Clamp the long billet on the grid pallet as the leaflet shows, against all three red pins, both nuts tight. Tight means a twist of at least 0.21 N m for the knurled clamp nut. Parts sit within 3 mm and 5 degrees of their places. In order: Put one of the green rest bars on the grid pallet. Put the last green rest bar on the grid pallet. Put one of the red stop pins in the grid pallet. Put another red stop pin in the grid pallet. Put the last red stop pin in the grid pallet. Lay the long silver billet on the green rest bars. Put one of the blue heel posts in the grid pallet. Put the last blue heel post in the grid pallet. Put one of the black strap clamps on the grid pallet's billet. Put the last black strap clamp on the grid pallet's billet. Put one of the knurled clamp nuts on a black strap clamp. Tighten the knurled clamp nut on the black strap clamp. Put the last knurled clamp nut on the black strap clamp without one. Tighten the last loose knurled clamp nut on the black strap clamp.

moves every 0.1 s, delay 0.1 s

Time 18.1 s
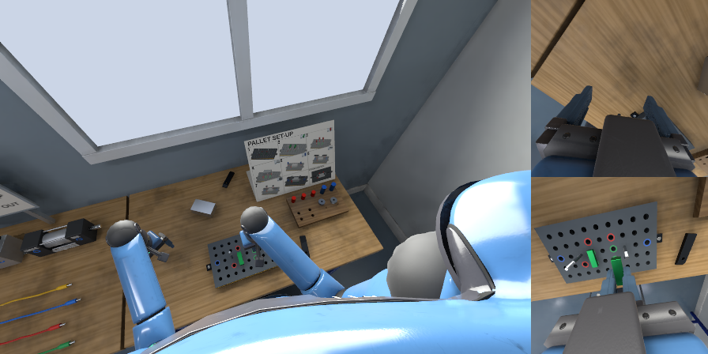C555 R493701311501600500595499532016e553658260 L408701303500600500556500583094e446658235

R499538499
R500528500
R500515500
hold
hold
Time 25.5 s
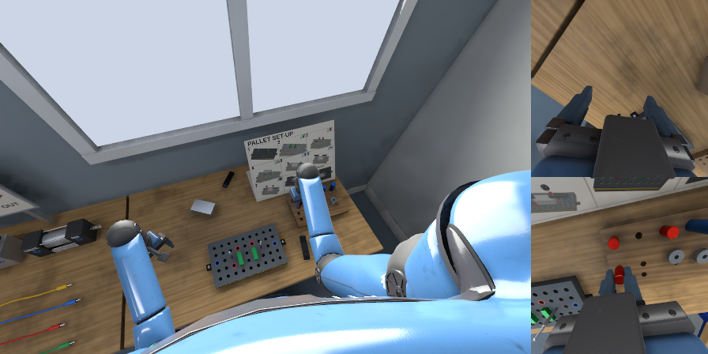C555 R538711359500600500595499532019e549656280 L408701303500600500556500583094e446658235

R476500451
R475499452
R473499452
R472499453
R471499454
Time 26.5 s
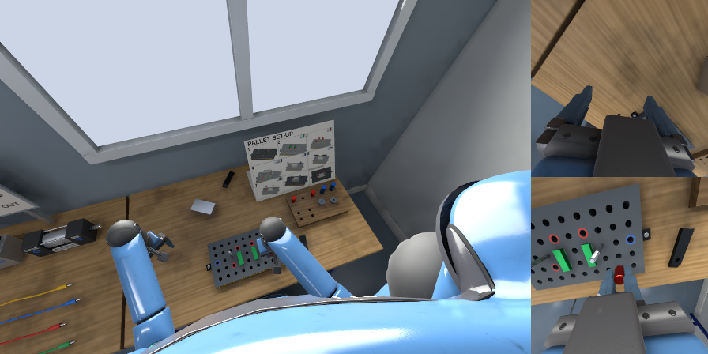C555 R506710308501600501595499532019e561657252 L408701303500600500556500583094e446658235

R449500479
R447501490
R448502500
R459505506
R472508509
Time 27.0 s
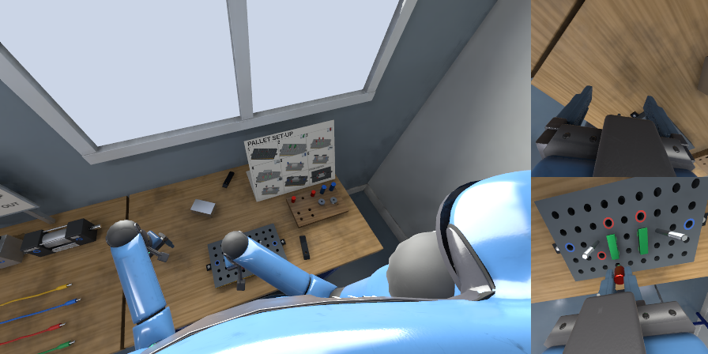C555 R479710300501600500595499532019e550658263 L408701303500600500556500583094e446658235

R486506507
hold
hold
hold
R500505499
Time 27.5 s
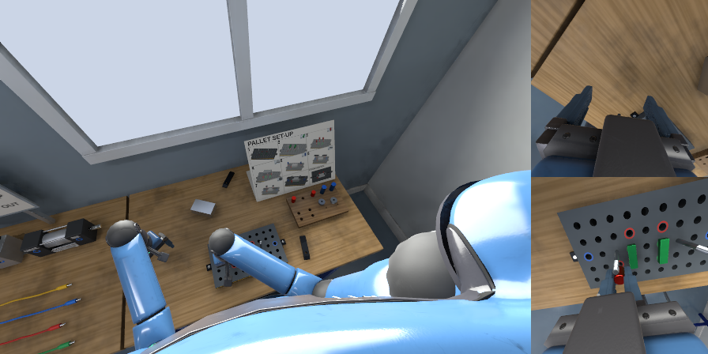C555 R472712302500600500595500532019e543657266 L408701303500600500556500583094e446658235

R500510499
R500511500
R500510500
R500509500
R500507500
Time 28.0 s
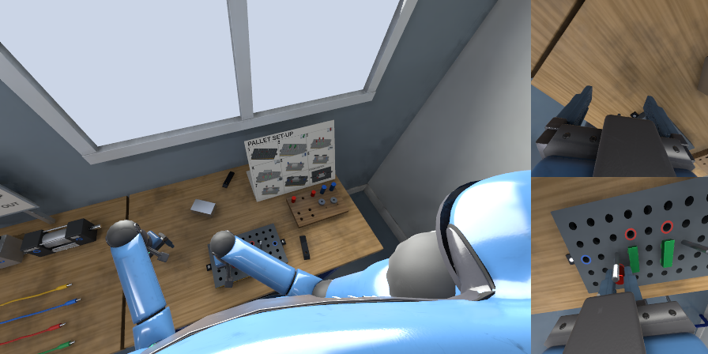C555 R472718302500600500595500532019e543657266 L408701303500600500556500583094e446658235

R500503500
hold
hold
R501501499500500500514
R501501499500500500510
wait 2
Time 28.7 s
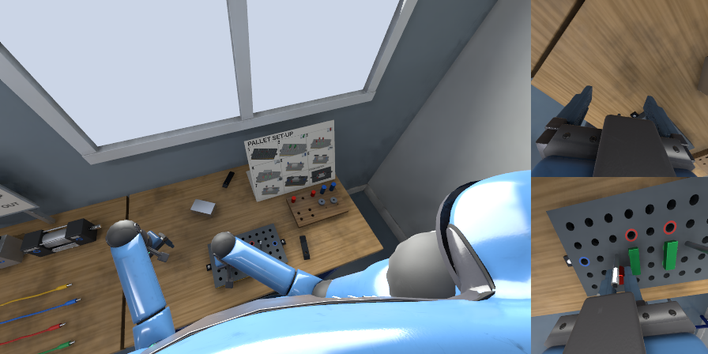C555 R472719302500600500595500532019e543657266 L408701303500600500556500583094e446658235

hold
hold
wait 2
R501486500500500500506
R505472501
R517467506500503500500
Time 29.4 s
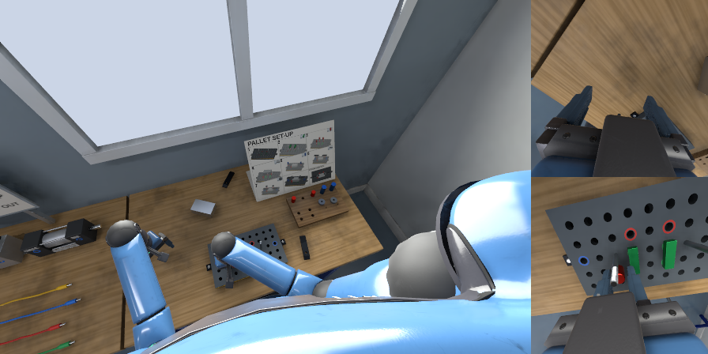C555 R472717302500600500595500532029e544657266 L408701303500600500556500583094e446658235

R530469511500506500500
R537474518500507500500
R540479524500508499500
R542487530500508499500
R542495533500509499500
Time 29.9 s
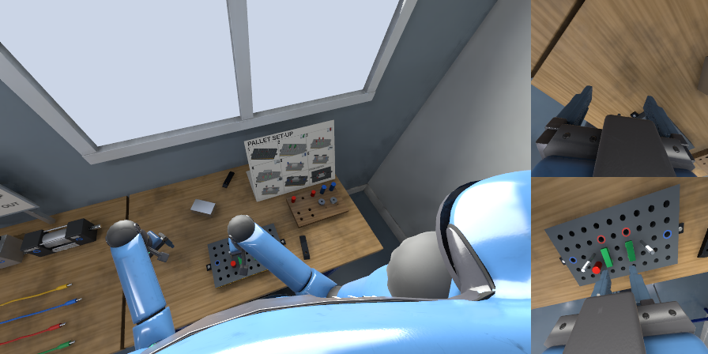C555 R490701311500600500598501521035e551658262 L408701303500600500556500583094e446658235

R541499535501509499500
R540500537501509499500
R539503537501509500500
R538506538500509500500
R538507539500509499500
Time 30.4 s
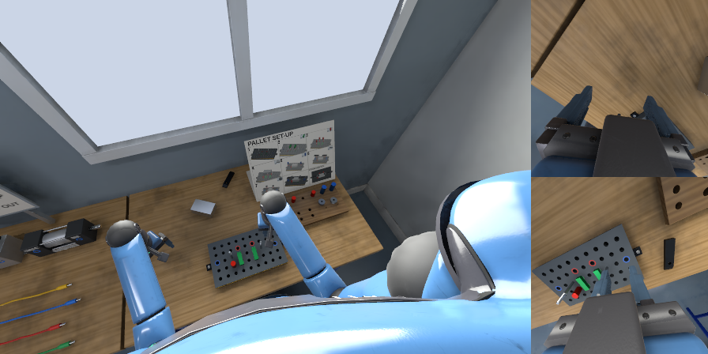C555 R512701330499600500600501504035e551658263 L408701303500600500556500583094e446658235

R537508539501509499500
R537508539501509499500
R537507540501509499500
R536507540501508499500
R536507540500508499500
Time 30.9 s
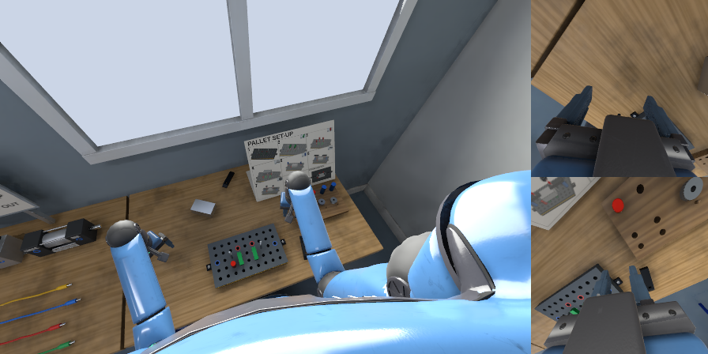C555 R532705352499600500599501487035e549657276 L408701303500600500556500583094e446658235

R536507540500509499500
R536507540501509499500
R536507540501509500500
R534506538501509500500
R528505530501507499500
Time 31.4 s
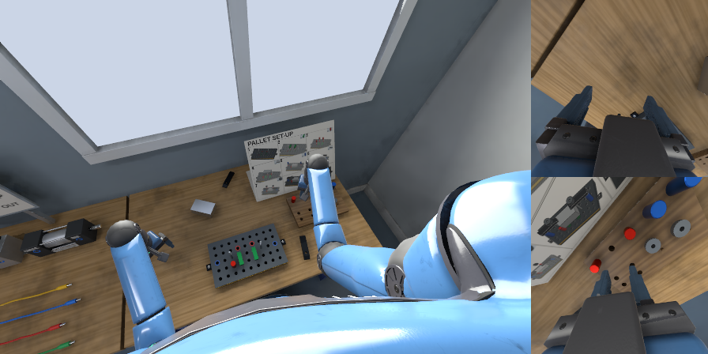C555 R551709373499600500596500471035e552651296 L408701303500600500556500583094e446658235

R520504521501504499500
R510501512500502500500
R503499504500501500500
hold
hold
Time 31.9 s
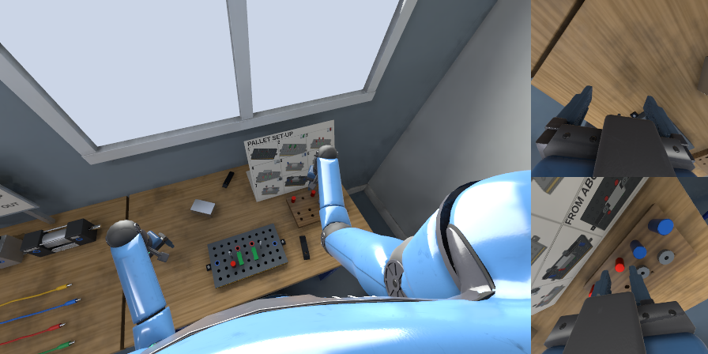C555 R558710381500600499594500465035e554648302 L408701303500600500556500583094e446658235

R500509500
R500519500
R500520501
R500516501
R500510500
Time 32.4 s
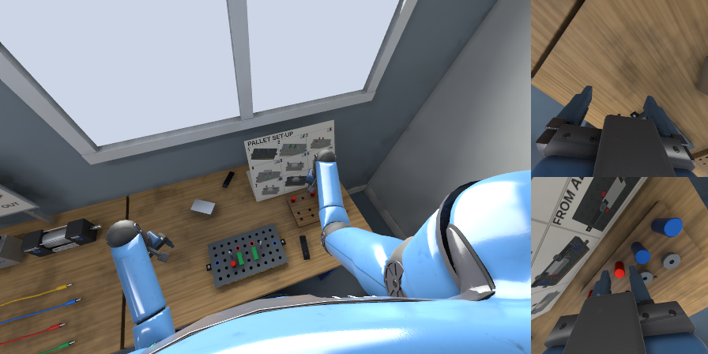C555 R558718381500600500594500465035e554648303 L408701303500600500556500583094e446658235

R500506500
hold
hold
R500500499500500500465
R500500499
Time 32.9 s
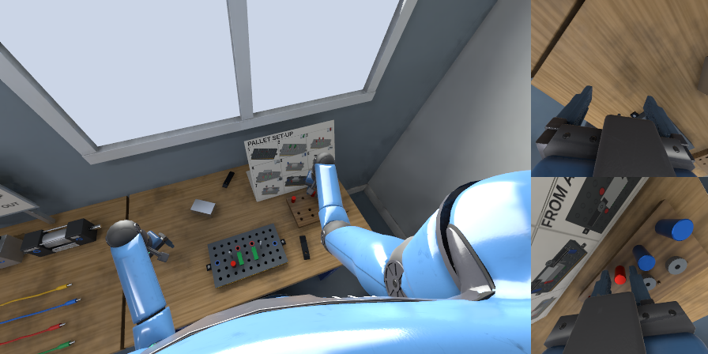C555 R558720382500600500594500465035e554648303 L408701303500600500556500583094e446658235

hold
hold
hold
hold
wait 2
R500491500
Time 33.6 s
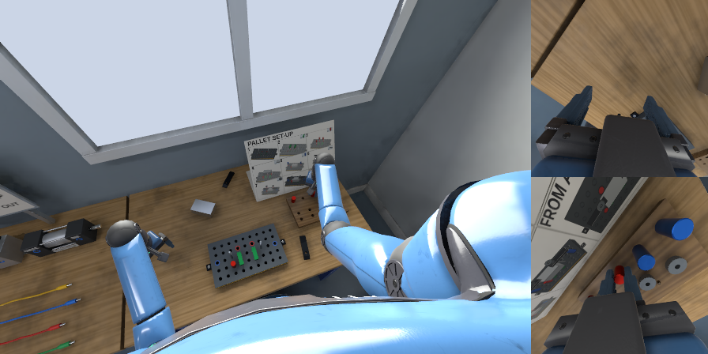C555 R558720381500600500594500465019e554648303 L408701303500600500556500583094e446658235

R499482499
R493478494500499500500
R485479487500497500500
R474482478500494500500
R465485471500491500500
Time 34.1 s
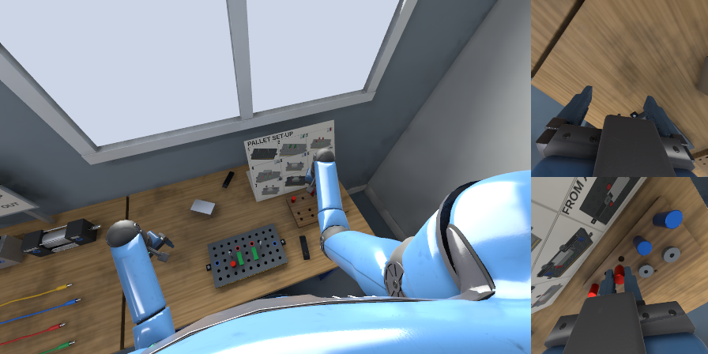C555 R553711377500600500595500468019e551651296 L408701303500600500556500583094e446658235

R461488467500490500500
R460492467500491500500
R460498467499491500500
R460503466499490500500
R459505466499490501500
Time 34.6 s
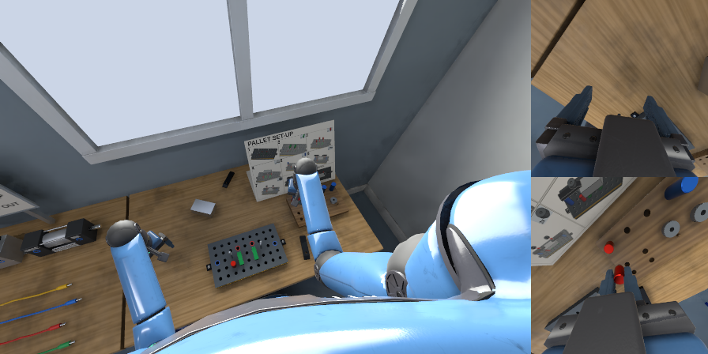C555 R534706362501600501599499484019e548655283 L408701303500600500556500583094e446658235

R459505466500490501500
R459504466500490501500
R459504466500490500500
R459505466499490500500
R459505466499490501500
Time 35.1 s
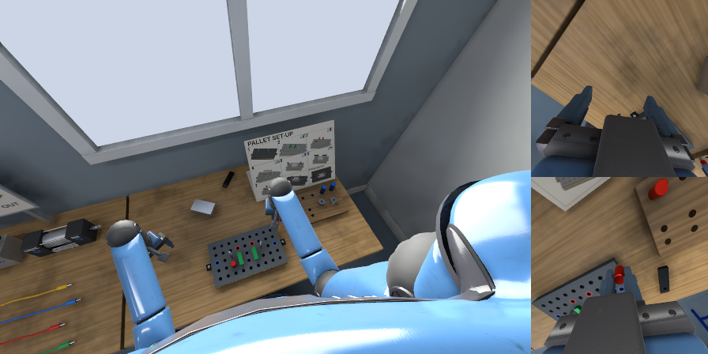C555 R512709343501600501600499503019e547657271 L408701303500600500556500583094e446658235

R460505466500490501500
R461504468500491501500
R468505474499493501500
R477506481499494500500
R488504491
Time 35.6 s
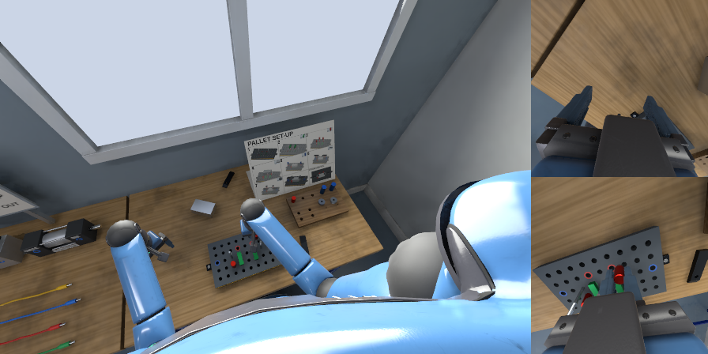C555 R491711325500600500598500520019e546657267 L408701303500600500556500583094e446658235

R496501498
R500500500500500501500
hold
R500500500
R500504500
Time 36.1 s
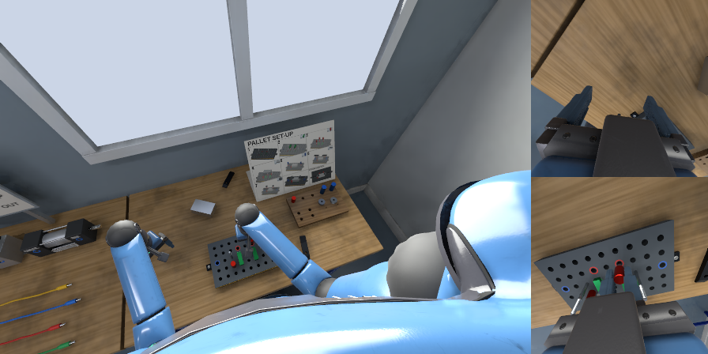C555 R488713323500600500597500523019e546657267 L408701303500600500556500583094e446658235

R500509501
R500511501
R500509501
R500508500
R500507500
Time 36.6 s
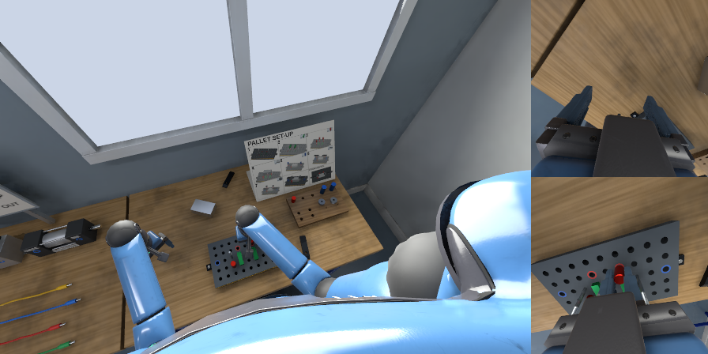C555 R489717323500600500597500523019e546657267 L408701303500600500556500583094e446658235

R500504500
hold
hold
R500501500500500500514
R500501500500500500510
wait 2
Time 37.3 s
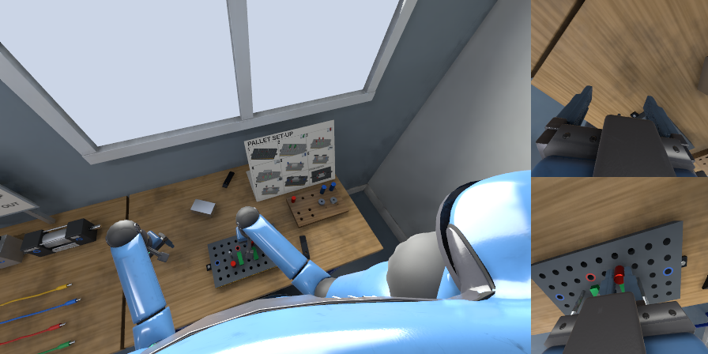C555 R488719323500600500597500523019e546657267 L408701303500600500556500583094e446658235

hold
hold
hold
hold
R501488501500500500506
R503478504
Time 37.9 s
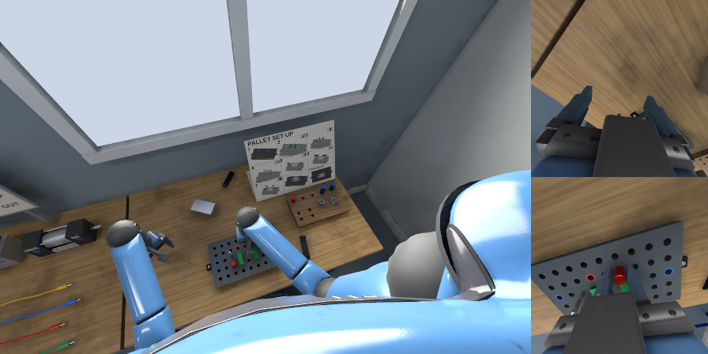C555 R489719323500600500597500523029e546657267 L408701303500600500556500583094e446658235

R507481514
R513490525
R519496535
R524498542
R527499543
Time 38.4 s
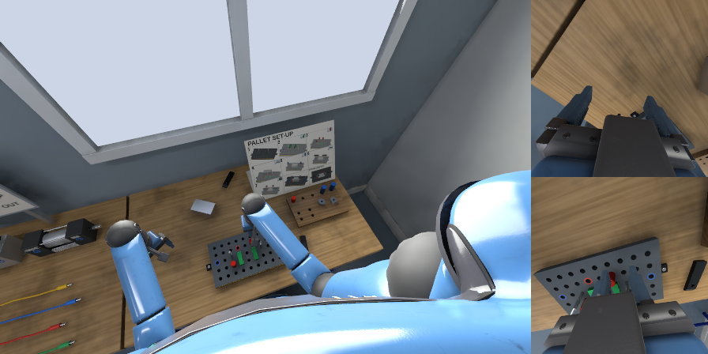C555 R494712334500600500597500523035e544657271 L408701303500600500556500583094e446658235

R529499542
R532499540
R535498537
R538498534
R540498532
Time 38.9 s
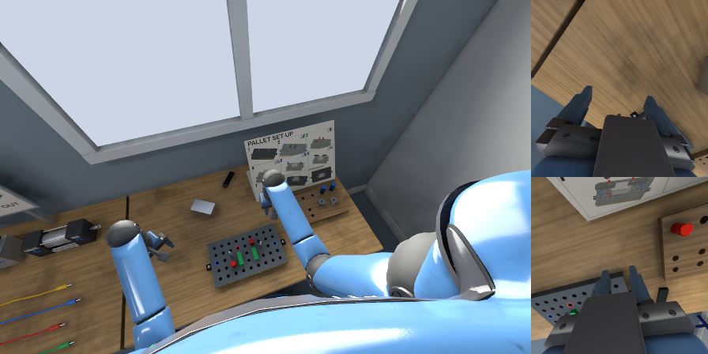C555 R513711358500600500597500523035e543654285 L408701303500600500556500583094e446658235

R541499530
R540499527
R532499521
R522499514
R511499506
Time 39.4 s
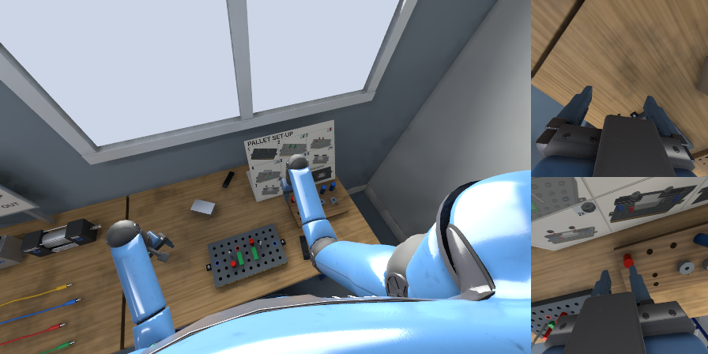C555 R532711372500600500597500523035e546652293 L408701303500600500556500583094e446658235

R504499501
hold
hold
R499509500
R499519501
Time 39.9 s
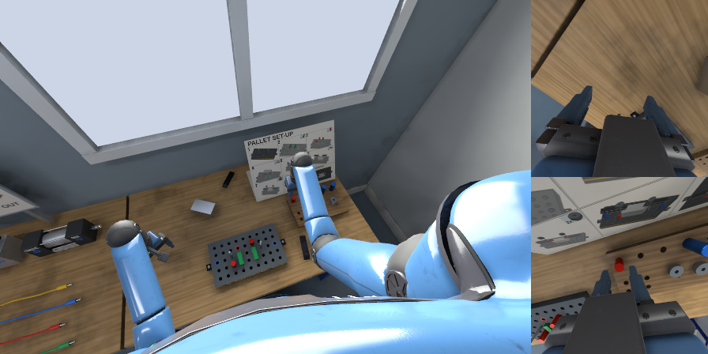C555 R535711374500600500597500523035e547652294 L408701303500600500556500583094e446658235

R499520501
R500516500
R500511500
R500506499
R500502500
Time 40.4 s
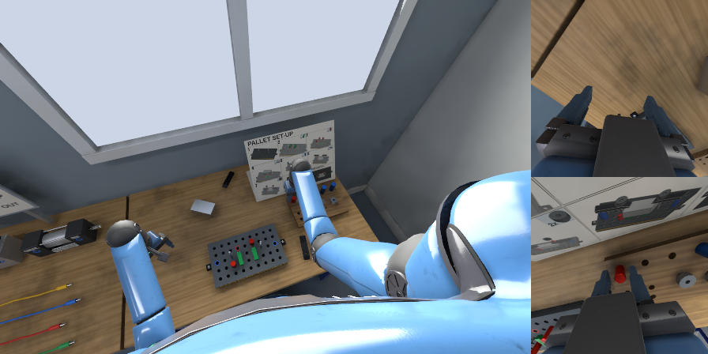C555 R535719374500600500597500523035e546651295 L408701303500600500556500583094e446658235

hold
R500500500
R500500499500500500465
hold
hold
hold
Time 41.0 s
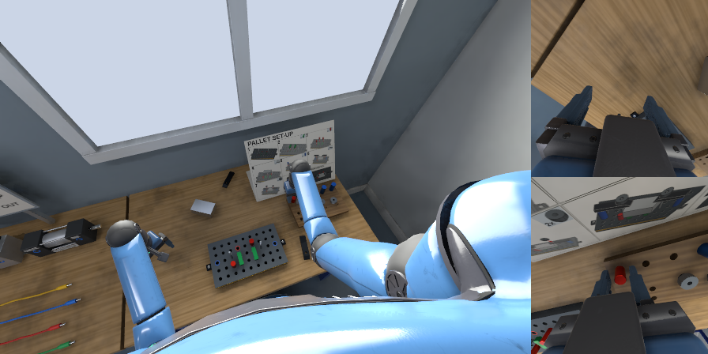C555 R534720373500600500597500523035e546651295 L408701303500600500556500583094e446658235

hold
hold
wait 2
R500491500
R499482500
R492480496
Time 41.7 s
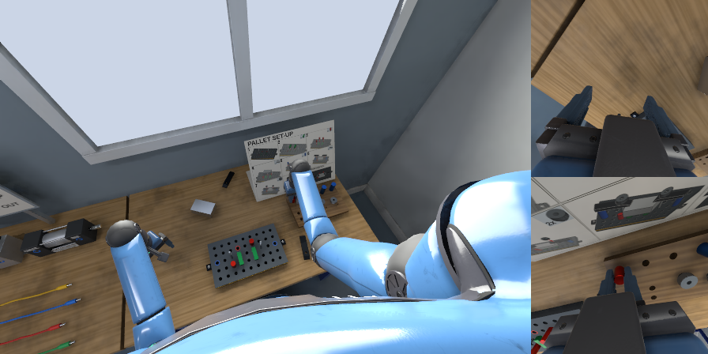C555 R534717373500600500597500523019e546652294 L408701303500600500556500583094e446658235

R482482490
R469488482
R459495476
R454499472
R454500470
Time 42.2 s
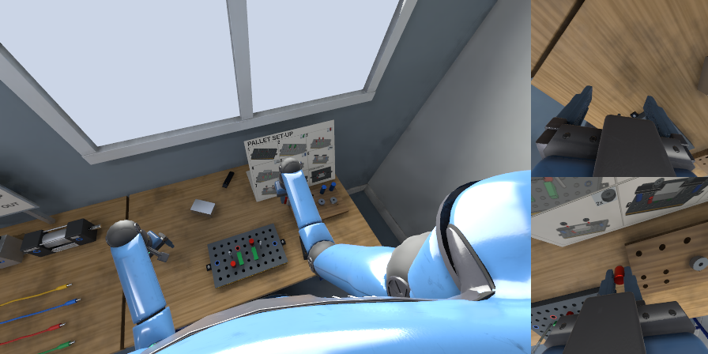C555 R519711365501600500597499523019e542654287 L408701303500600500556500583094e446658235

R456500469
R458500466
R459499464
R461500462
R463500460
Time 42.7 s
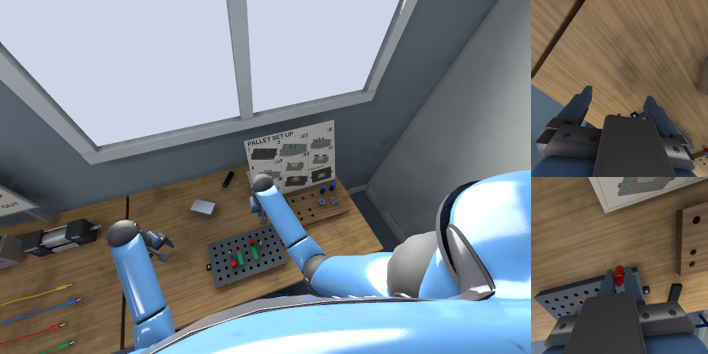C555 R498711348501600500597499523019e540655280 L408701303500600500556500583094e446658235

R465500458
R466499457
R469500458
R476503465
R483504475
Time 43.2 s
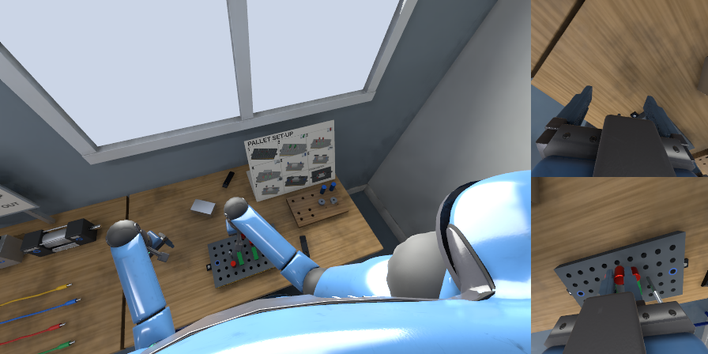C555 R477711323501600501597499523019e539656272 L408701303500600500556500583094e446658235

R491503487
hold
hold
hold
R501504500
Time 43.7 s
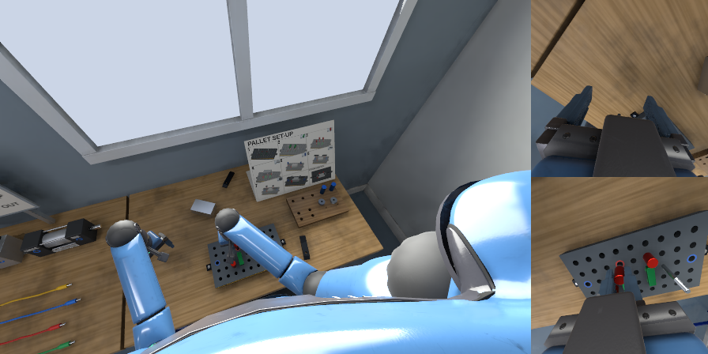C555 R474713318500600500597500523019e539656271 L408701303500600500556500583094e446658235

R501509500
R500510500
R500509500
R500508500
R500507500
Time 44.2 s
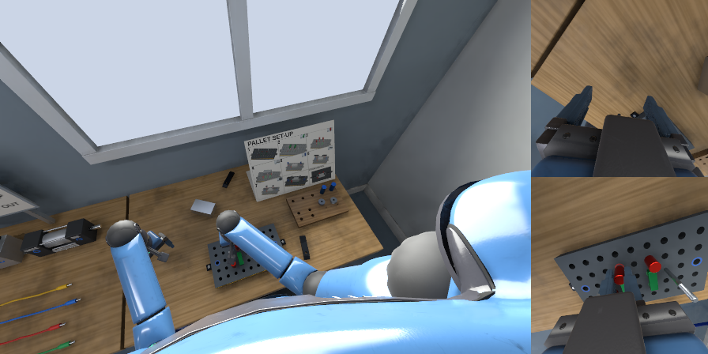C555 R474717319500600500597500523019e539656271 L408701303500600500556500583094e446658235

R500504500
hold
hold
R500500500500500500514
R500500500500500500510
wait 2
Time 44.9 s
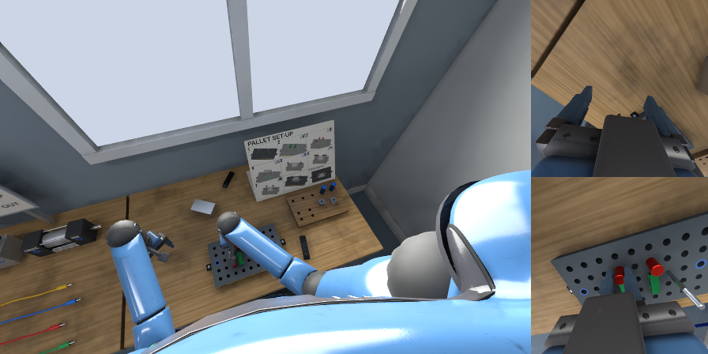C555 R474719319500600500597500523019e539656271 L408701303500600500556500583094e446658235

hold
hold
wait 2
R501487501500500500508 L505502513500497500487
R503475502500501500500 L510505526500495500500
R511479508500502500500 L514508536500494500500
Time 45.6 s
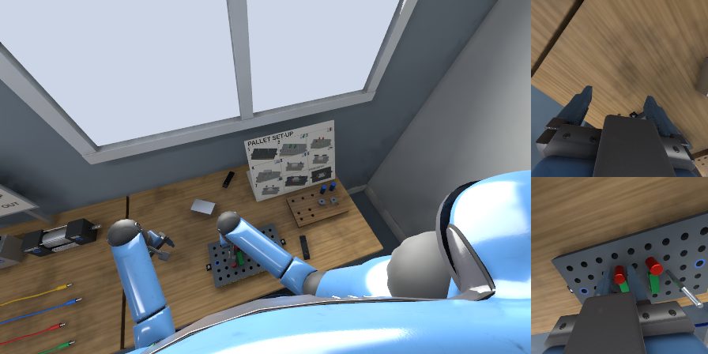C555 R474715319500600500597500523029e539656271 L409702308500600500554500584094e445658239

R522488515500504500500 L517509542500493500500
R533494522500506500500 L518509545500493500500
R540497528500507500500 L519509545500493500500
R543498530500507499500 L519508545501492500500
R543498529500507499500 L518508545501492500500
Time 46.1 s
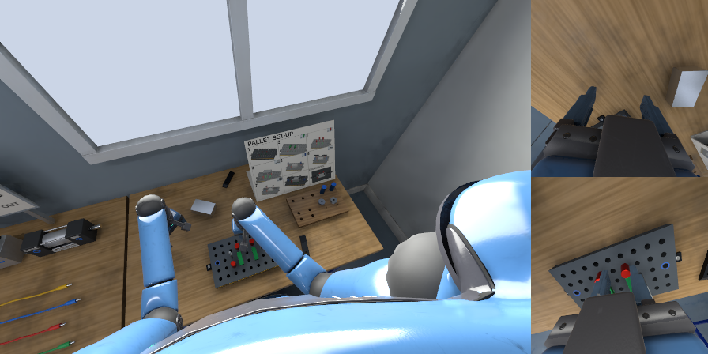C555 R490710330499600500599501513037e544657270 L419707330500600499542501591081e441654256

R543498530500508500500 L517509545501493500500
R543498530500508500500 L517509544501493499500
R543497531501508499500 L517509544500492499500
R543498531501508499500 L517508542500493500500
R544498530500507499500 L513506533501495500500
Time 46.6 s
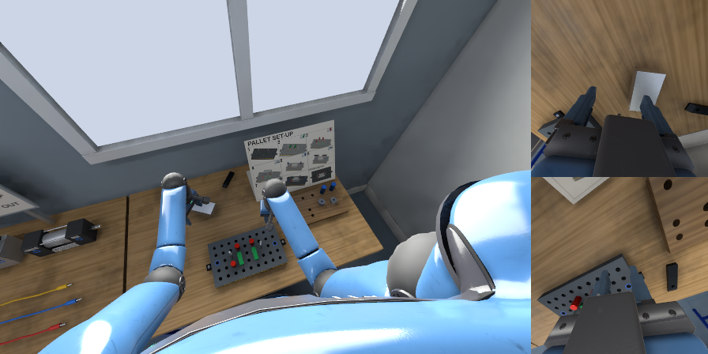C555 R514708347499600500600501498037e546657274 L428712355500600499529501596081e441644279

R544497530500507499500 L509504523501496500500
R543497530500508499500 L505501511
R542497530501508499500 L501499503
R543497530501508499500
R543498530500508500500
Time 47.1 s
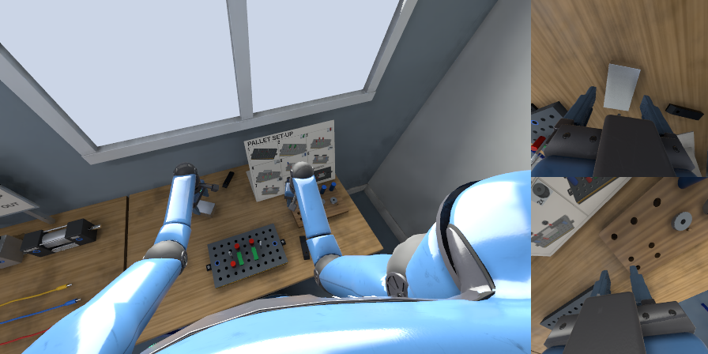C555 R538707363500600500599500484037e549655285 L432713364500600499524501597081e441640286

R543498531500507500500
R544497531501507499500
R543497530501508499500
R541497528500507499500
R533497522500506500500
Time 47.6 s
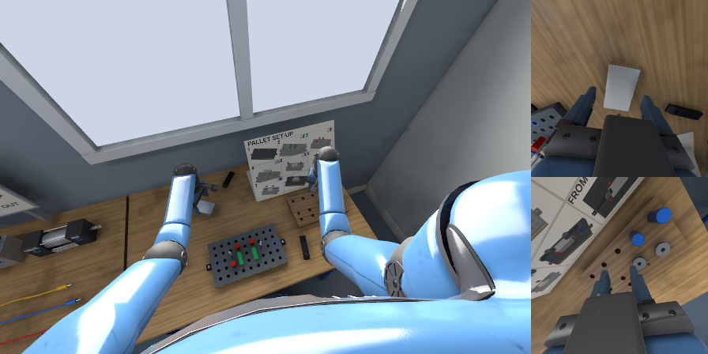C555 R559707378500600500596500471037e554650298 L431714363500600500524500597081e441640285

R523498516501504500500
R511499508501502499500
R503499502
hold
R499499499500500500500
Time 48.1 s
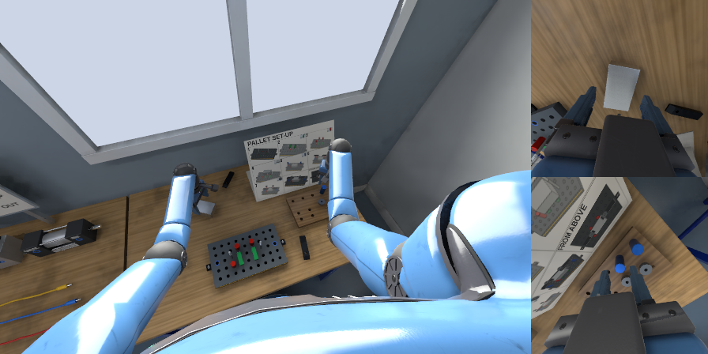C555 R570706386500600500594500465037e558646306 L431714363500600500524500597081e441640286

hold
R500500500 L500502500
L500511500
L500520500500499500500
L500523500
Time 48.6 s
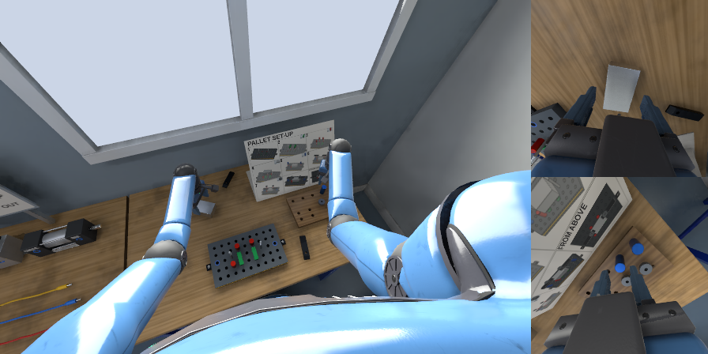C555 R570706386500600500594500465037e558646306 L431716364500600500524500597081e441640286

L500521500
L500514500
L500508500
hold
hold
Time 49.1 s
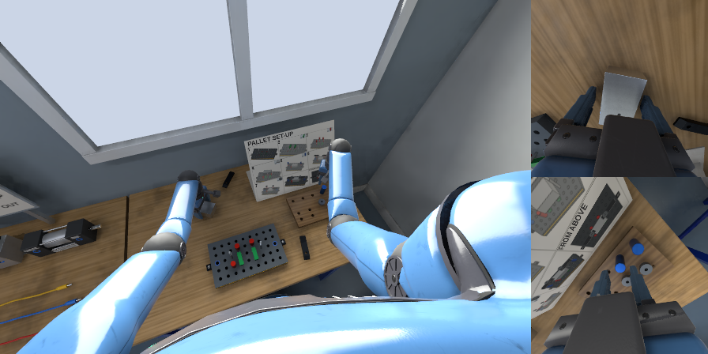C555 R570706386500600500594500465037e558646306 L431725364500600500523500597081e441637290

L500500499500500500460
L500500500500500500460
L500500500500500500460
hold
L500500499500500500460
L500500500500500500460
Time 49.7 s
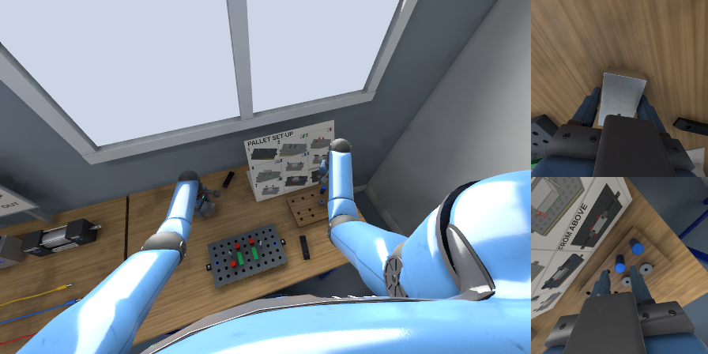C555 R570706386500600500594500465037e558646306 L431725364500600500523500597059e441636290

L500500500500500500490
L500500500500500500490
L500500500500500500490
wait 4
L505486496500499500500
L511473490500497500500
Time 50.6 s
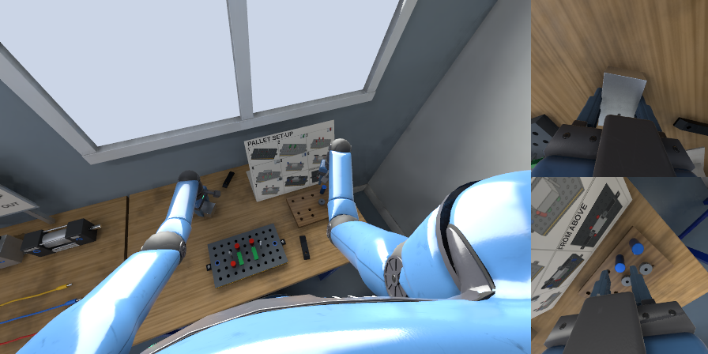C555 R570706385500600500594500465037e558646306 L432724363500600499523501597057e441638288

L519468481501494500500
L528469471500491500500
L534473465500490500500
L535478465500489500500
L536481465500489500500
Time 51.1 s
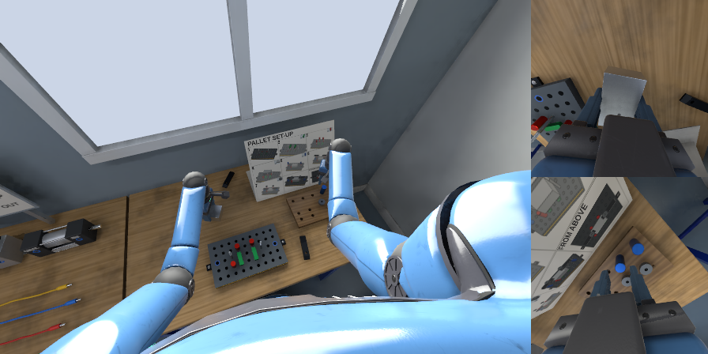C555 R570706386500600500594500465037e558646307 L447709348500600500507500600057e447651268

L536481465500489500500
L535481465499489500500
L535481465499489499500
L536481464500489499500
L537482464500489500500
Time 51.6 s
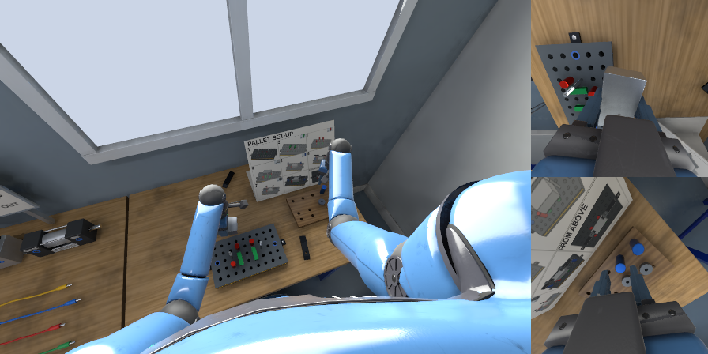C555 R570706385500600500594500465037e558646306 L465701330500600500488500599057e451655254

L537485464500489500500
L536489465500489500500
L529495471500491500500
L521499479499493499500
L511500489
